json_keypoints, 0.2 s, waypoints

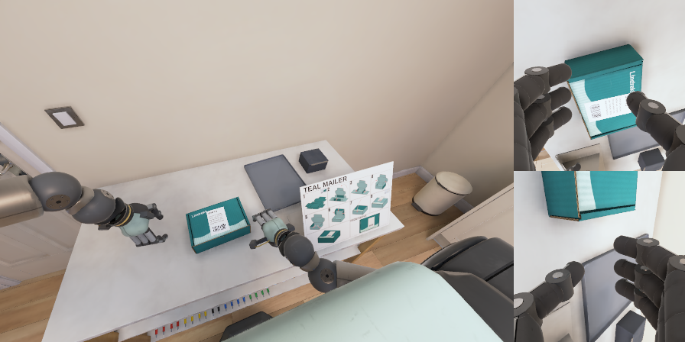R 439 -164 948, 75 12 -65, 64 8 76, 27, tips 0 -23 145, 23 22 146, 0 21 146, -23 22 146. L 514 181 1012, 19 -24 -95, 95 -19 24, 51, tips 0 35 145, 23 -33 147, 0 -34 147, -23 -34 147. Base. Head -20 47. Camera 128 -27 1598, 64 -23 -73, -34 -94 0
{"right": {"points": [348.9, -178.1, 1025.8, 424.1, -165.4, 930.3, 454.2, -161.8, 965.8], "thumb": [0.0, -23.1, 144.8], "index": [23.0, 21.6, 146.3], "middle": [0.0, 21.3, 146.4], "ring": [-23.0, 21.7, 146.3]}, "left": {"points": [490.8, 209.0, 1126.8, 547.6, 174.0, 1021.0, 480.1, 187.2, 1004.0], "thumb": [0.0, 34.8, 144.8], "index": [23.0, -33.3, 146.8], "middle": [0.0, -33.8, 146.8], "ring": [-23.0, -33.5, 146.7]}, "base": [0.0, 0.0, 0.000], "head": [-0.349, 0.820]}

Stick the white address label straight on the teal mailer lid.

{"right": {"points": [360.5, -215.1, 1055.9, 427.5, -209.9, 952.9, 464.8, -207.6, 991.1], "thumb": [0.0, -26.6, 144.8], "index": [23.0, 23.7, 146.3], "middle": [0.0, 23.9, 146.4], "ring": [-23.0, 23.0, 146.3]}, "left": {"points": [490.2, 218.3, 1130.7, 547.5, 182.5, 1025.1, 478.2, 196.5, 1007.8], "thumb": [0.0, 35.7, 144.9], "index": [23.0, -33.8, 146.8], "middle": [0.0, -33.8, 146.9]}, "base": [0.0, -0.1, 0.000], "head": [-0.337, 0.819]}
